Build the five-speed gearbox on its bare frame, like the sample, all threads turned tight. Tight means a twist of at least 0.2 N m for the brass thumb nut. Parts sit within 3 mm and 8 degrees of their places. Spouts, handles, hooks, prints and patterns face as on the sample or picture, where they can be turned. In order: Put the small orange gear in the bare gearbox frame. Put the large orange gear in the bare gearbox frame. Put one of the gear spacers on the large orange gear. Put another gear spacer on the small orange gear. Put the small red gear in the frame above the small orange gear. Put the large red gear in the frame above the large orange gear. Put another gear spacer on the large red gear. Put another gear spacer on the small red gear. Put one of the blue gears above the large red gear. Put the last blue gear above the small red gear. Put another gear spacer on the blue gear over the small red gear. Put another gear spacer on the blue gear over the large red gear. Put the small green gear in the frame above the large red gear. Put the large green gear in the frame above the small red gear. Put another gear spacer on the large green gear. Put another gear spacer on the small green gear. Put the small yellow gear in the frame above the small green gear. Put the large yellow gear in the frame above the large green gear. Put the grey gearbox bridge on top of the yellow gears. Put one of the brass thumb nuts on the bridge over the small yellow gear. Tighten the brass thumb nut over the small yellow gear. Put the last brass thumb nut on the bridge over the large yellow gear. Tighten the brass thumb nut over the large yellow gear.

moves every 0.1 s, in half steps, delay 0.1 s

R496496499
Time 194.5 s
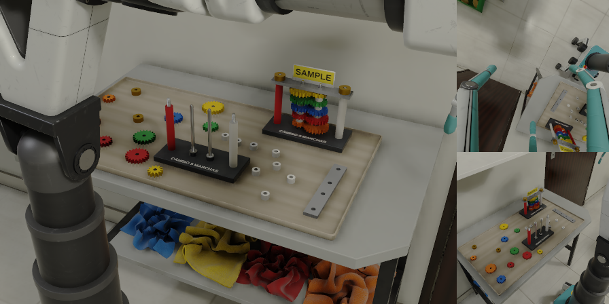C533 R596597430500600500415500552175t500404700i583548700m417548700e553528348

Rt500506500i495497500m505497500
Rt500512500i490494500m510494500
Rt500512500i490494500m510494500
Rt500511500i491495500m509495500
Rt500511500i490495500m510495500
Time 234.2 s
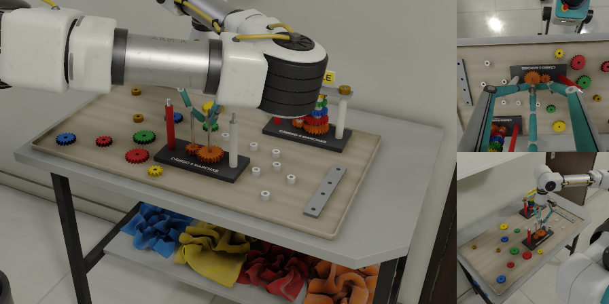C533 R489652515500600499447500585013t500486698i511506698m489507698e517582428

R496594499
R498568499e496522494
R498544499e498512495
R496522499e500504494
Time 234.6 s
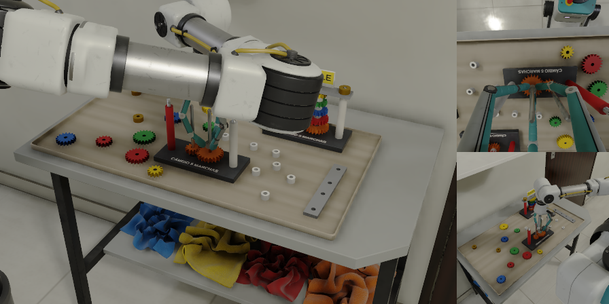C533 R489667515500600499447500585013t500486698i511506698m489507698e516588428

hold
hold
R498498499
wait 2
Rt500504499i495496498m506497498
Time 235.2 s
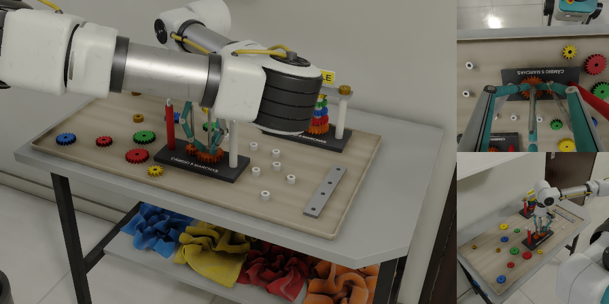C533 R489669515500600500447500585013t500486698i511506698m489507698e516589427

R498494499t500499500i499500500m500500501
R498484499i501501500m499500500
R496466499t500499500i501501500m499501500
R496436499t500498500i502501500m498501499
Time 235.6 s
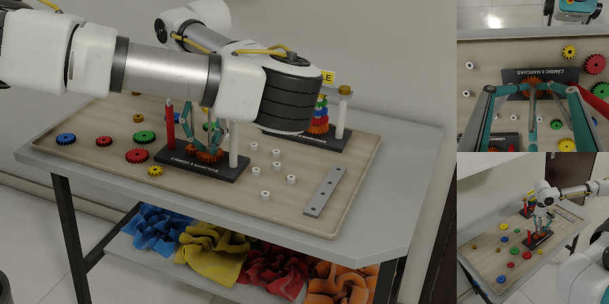C533 R489668515500600500447500585016t500485698i512507699m487507699e516589427

R496404499t500497500i502501500
R498378499t500498500m498501500
R497364501t500498500i503502500m498501500
R499368504500500500500t500498501i503502501m497502501
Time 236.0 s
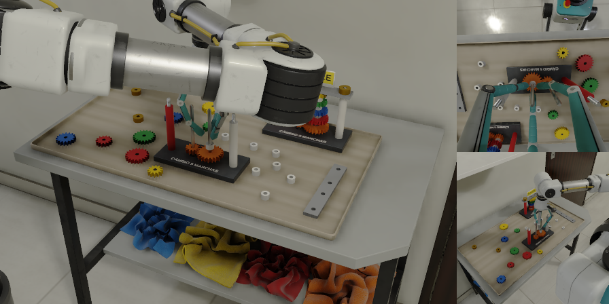C533 R489655515500600500447500585021t500482699i514508699m486508698e517584427

R500382513t500498501i503502501e505454516
R503412535m498501501e502464539
R507444561t500499500
R509492585i501500500
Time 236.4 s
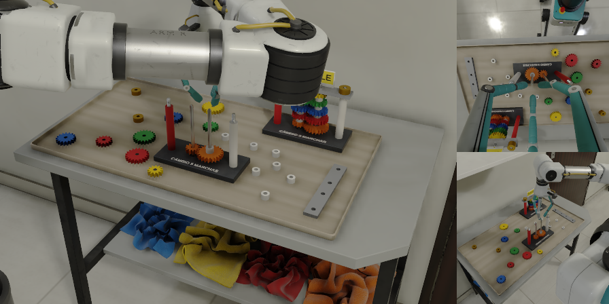C533 R489636517500600500447500585027t500480699i517510699m483510699e517577430

R511534599
R514574594
R518602582
R524620565
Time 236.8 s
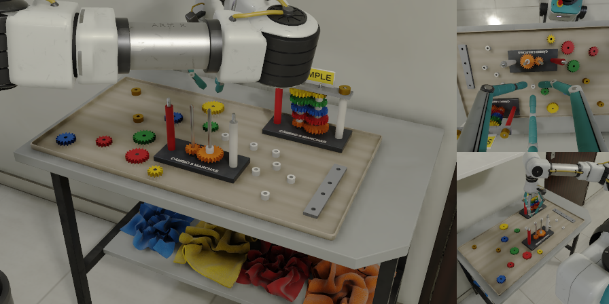C533 R491639531500600499447500585028t500479699i518510700m482510699e515578444

R527626550e482552528
R524618534e486546516
R518602521
R509576510
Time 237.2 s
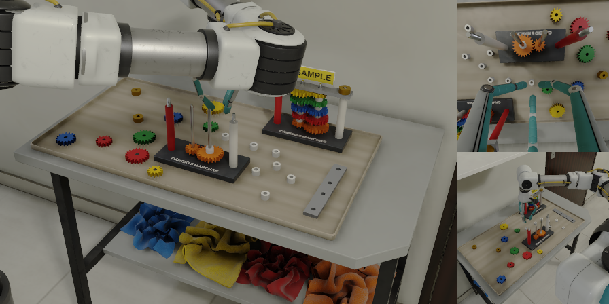C533 R496659541499600499447500585028t500479699i518510700m482510699e512587451

R505550504
R500530500
R498516499
hold
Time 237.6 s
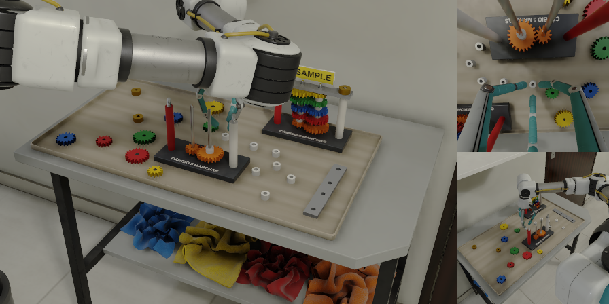C533 R498669542500600500447500585028t500479699i518510700m482510699e511591451

hold
hold
hold
R498504499
R498514499
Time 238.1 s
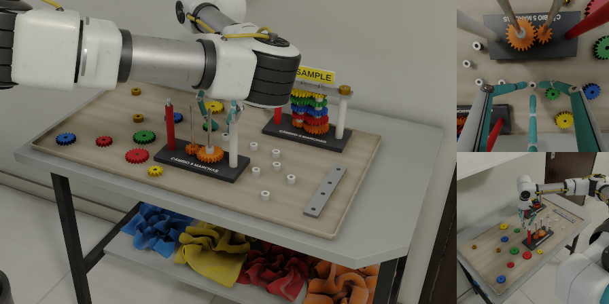C533 R497671542500600500447500585028t500479699i518510700m482510699e511592451

R498526499
R498534499
R498530499
R498522499
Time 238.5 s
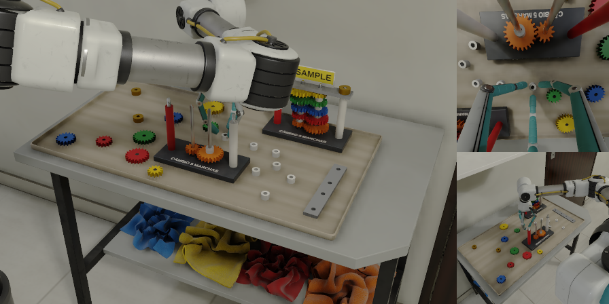C533 R498674542500600500447500585028t500479699i518510700m482510699e511593452

hold
R498504499
hold
hold
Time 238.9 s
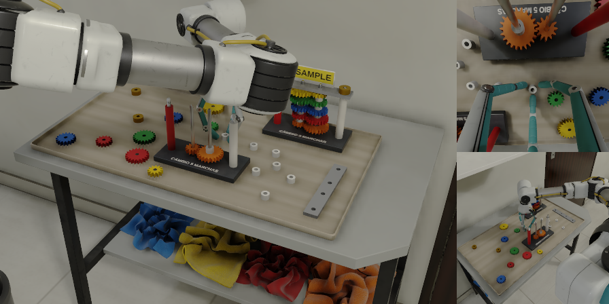C533 R498678542500600500447500585028t500479699i518510700m482510699e510595452

hold
Rt500505500i496498500m504498500
hold
Rt500505500i496498500m504498500
Rt500505500i496498500m504498500
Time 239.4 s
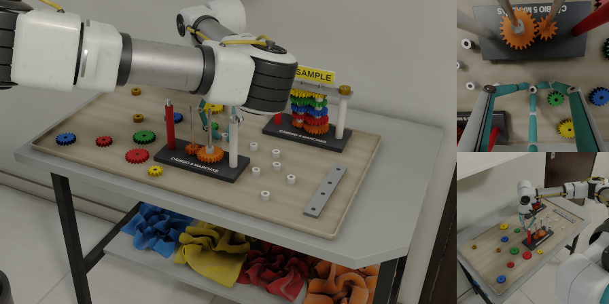C533 R498678542500600500447500585020t500484699i515508699m486508699e510595452

Rt500505500i496498500m504498500
Rt500505500i496498500m504497500
Rt500502499i497498499m503498499
Rt500506497i491495496m508495496
R498498499t500510496i486492494m514492494
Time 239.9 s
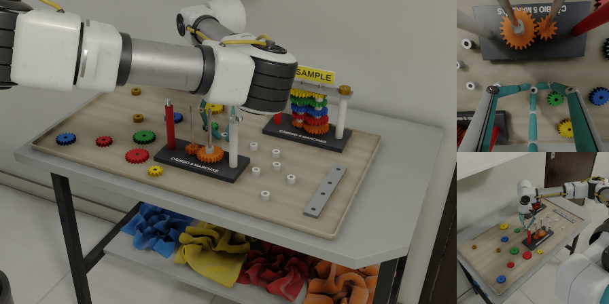C533 R498677542500600500447500585015t500487700i513508700m488507700e510595452

Rt500511496
R496490499
R496478499t500510497i487492495
R496456499
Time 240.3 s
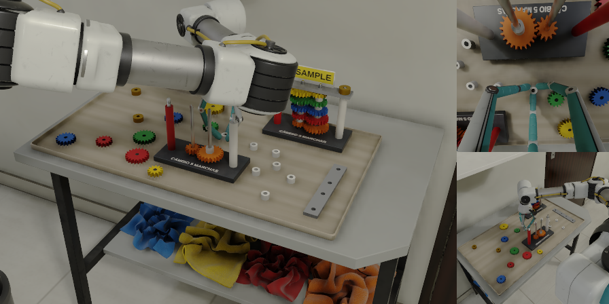C533 R498677542500600500447500585013t500488699i512507699m489507699e510595451

R495428496m513492495
R490402492e513456494
R484382486
R476370477
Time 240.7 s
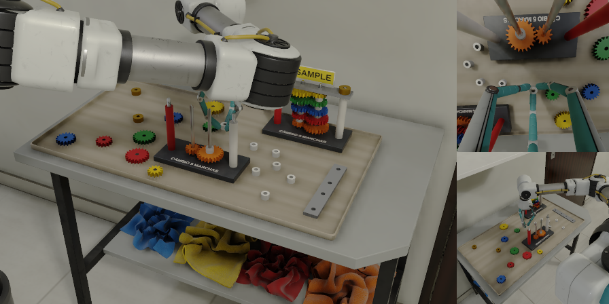C533 R497668542500600500447500585013t500488699i512507699m489507699e511591451

R469368468
R462372457
R452380448
R446400435
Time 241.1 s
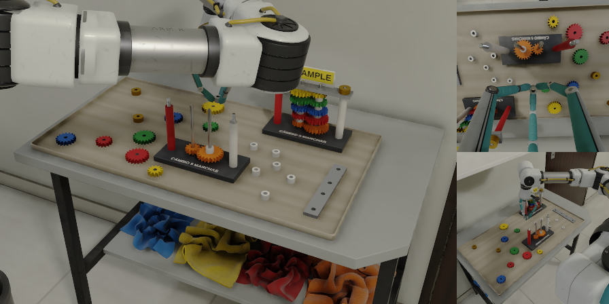C533 R493647537500600501447500585013t500488699i512507699m489507699e514582448

R439426424e514468454
R442462423e512478451
R449498432e510494453
R462522449
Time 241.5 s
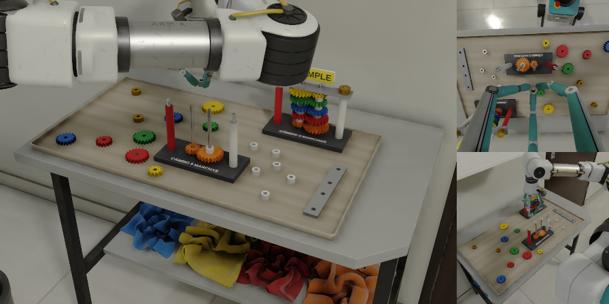C533 R484634526501600501447500585013t500488699i512507699m489507699e516577441

R477528469
R486524485
R494516494
R496510499
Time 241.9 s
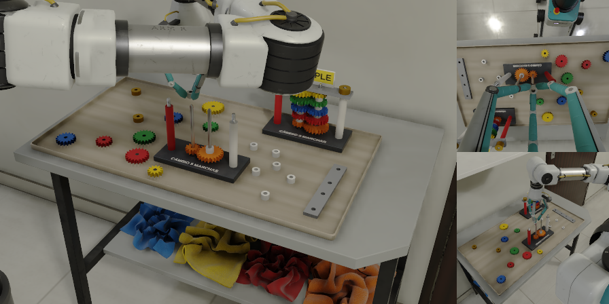C533 R480638520500600500447500585013t500488699i512507699m489507699e517578437

R498504499
hold
hold
hold
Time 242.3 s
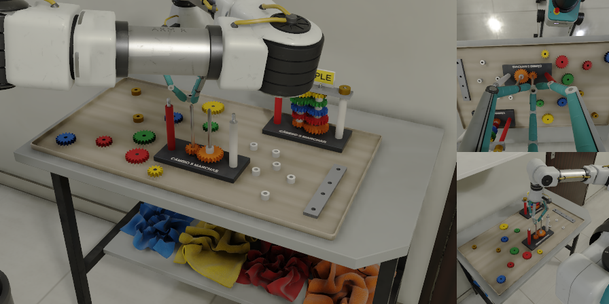C533 R479639519500600500447500585013t500488699i512507699m489507699e517579437

R499504497
R499512496
R499520496
R499526497
R498536499
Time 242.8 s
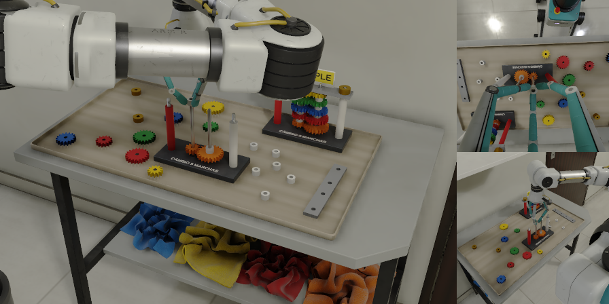C533 R480642519500600500447500585013t500488699i512507699m489507699e517579436

R498552499
R498580499
R496602499
R496606499
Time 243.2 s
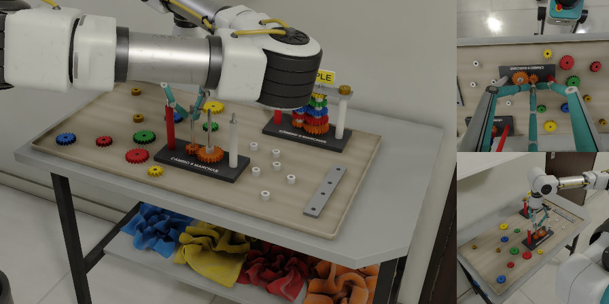C533 R480652519500600500447500585013t500488699i512507699m489507699e516583435

R496596499
R498570499
R498544499
R498522499
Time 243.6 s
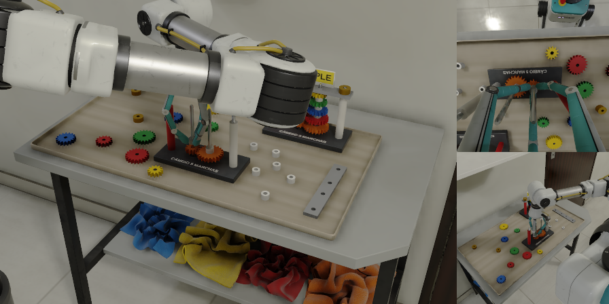C533 R480667519500600500447500585013t500488699i512507699m489507699e515590435

hold
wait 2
Rt500507498i490494496m510494496
R498496499t500502499i497498499m503498499
R498486499t500499500i501500500m499500500
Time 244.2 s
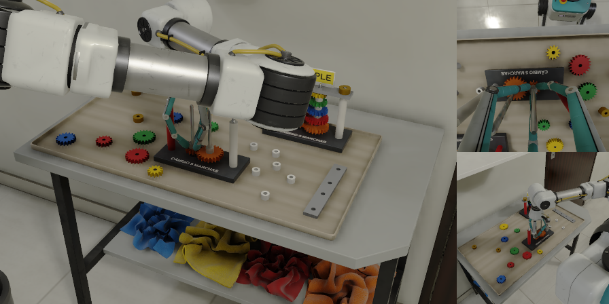C533 R480669519500600500447500585013t500488699i512507699m488507699e515592434

R498470499t500499500i501501500m499501500
R498442499t500498500i501501500m499501500e507470498
R496414499t500498500i502501500m498501500
R496388501t500494500i505502500m495502500
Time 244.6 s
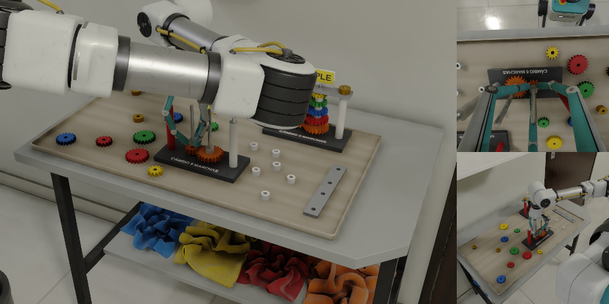C533 R480665519500600500447500585017t500486699i513508699m487508699e515590434

R496374499t500489500i509505500m491505500
R496372501t500485500i512507500m488507500
R491378501m491505500
R470398507
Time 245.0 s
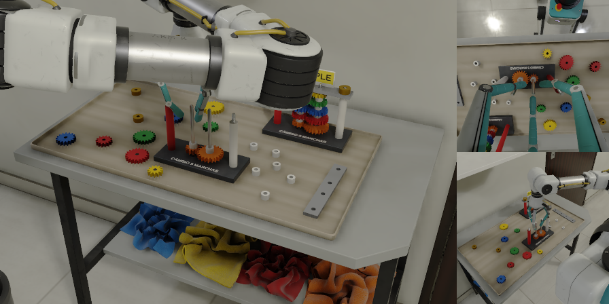C533 R480646519500600500447500585039t500474699i522513699m478513699e516582435

R449424512
R419460521500502500500e491484558
R396492526
R385526528
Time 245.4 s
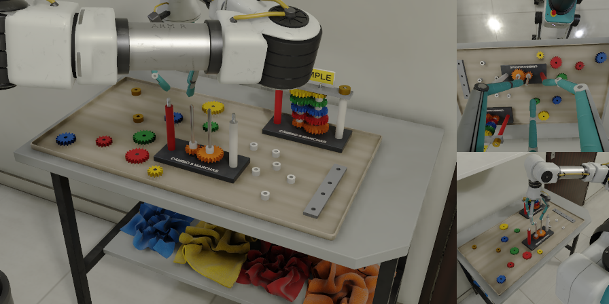C533 R473633521500600500447500585050t500469699i527516700m473516699e516577442

R382550529500502500500
R388570530
R395580530
R399588531500502500500
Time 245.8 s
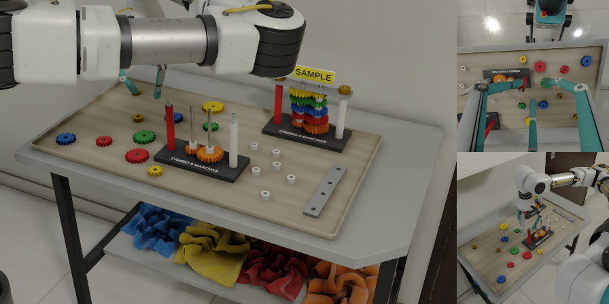C533 R455639526500600500448500585050t500469699i527516700m473516699e512581456

R402594532
R406596533
R412594534
R421586532502502501500e454550548
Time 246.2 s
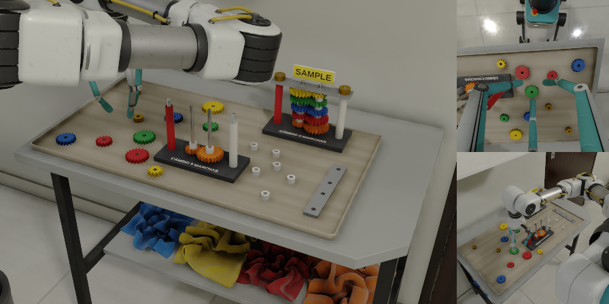C533 R439655531501600499449501586050t500469699i527516700m473516699e504591468

R433572528
R452552522
R466536514
R480520510
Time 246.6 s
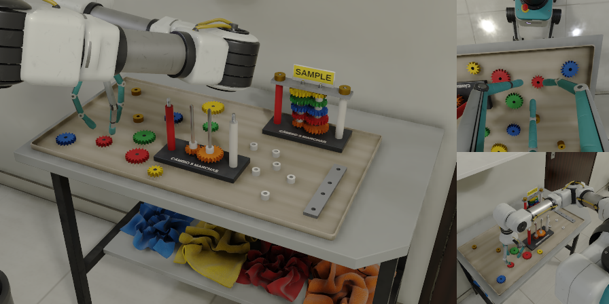C533 R428667536500600500450501586050t500469699i527516700m473516699e497598476

R487512506
hold
hold
hold
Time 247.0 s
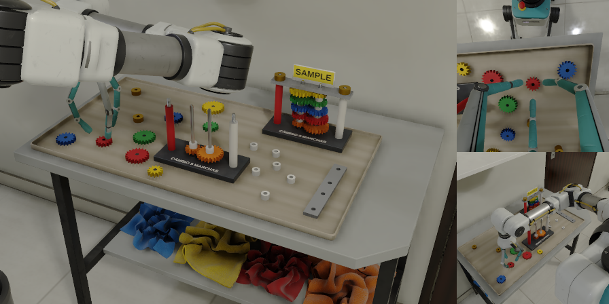C533 R426670538500600500450500586050t500469699i527516700m473516699e495600478

R496498499
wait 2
R498506499
R498514499
R496526499
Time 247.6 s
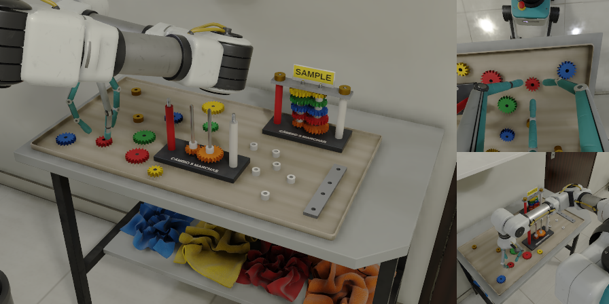C533 R426671538500600500450500586050t500469699i527516700m473516699e495600478

R496534499
R496530499
R498524499
hold
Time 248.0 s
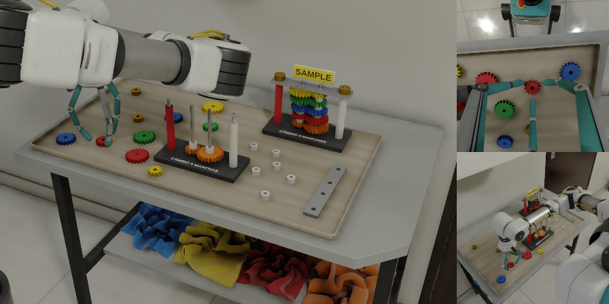C533 R425676538500600500450500586050t500469699i527516700m473516699e494603477

hold
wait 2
Rt500504500i496497500m504498500
hold
Rt500504500i496498500m504498500
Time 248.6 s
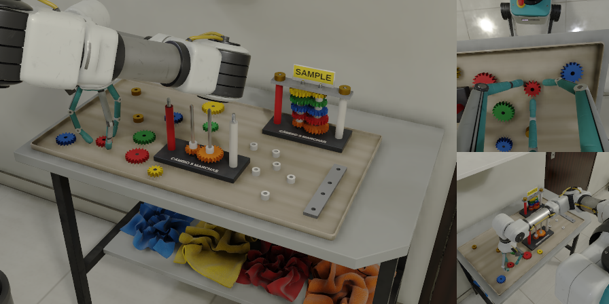C533 R425677538500600500450500586048t500470699i527515700m474515699e494604477

Rt500504500i496498500m504498500
Rt500504500i496498500m504497500
Rt500504500i496498500m504497500
Rt500499500i499500500m501500500
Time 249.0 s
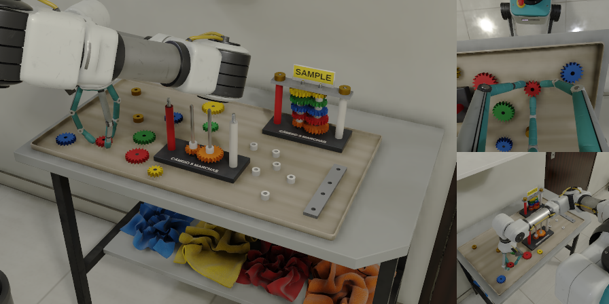C533 R425677538500600500450500586036t500475699i521512700m479512700e494604477

Rt500504499i494497498m506497498
Rt500508497i489493496m511494496
Rt500512497i487492496m513492496
R498492499i489492496
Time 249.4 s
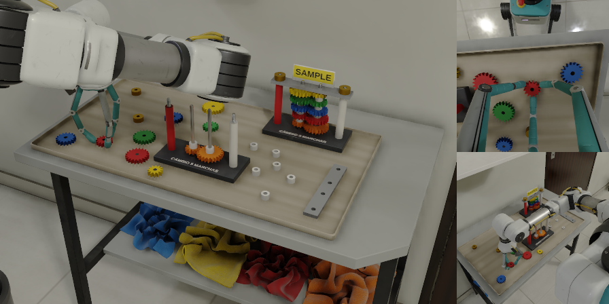C533 R425677538500600500450500586033t500476699i519512699m481512699e494604477

R498482499m510492497
R503458499t500510498i490491497m509491497
R508432496i491491497
R522410491
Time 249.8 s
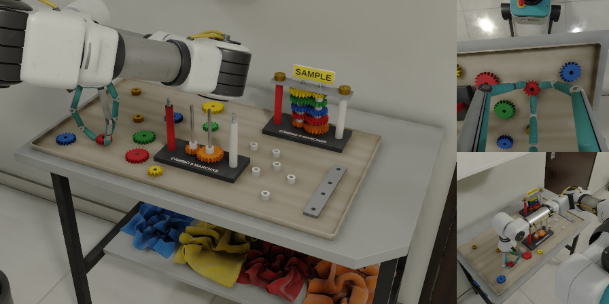C533 R426675538500600500450500586030t500476699i518511699m483511699e494603477

R539394484500502500500
R555388476
R567388472
R576394469498502499500i492492497m508492497
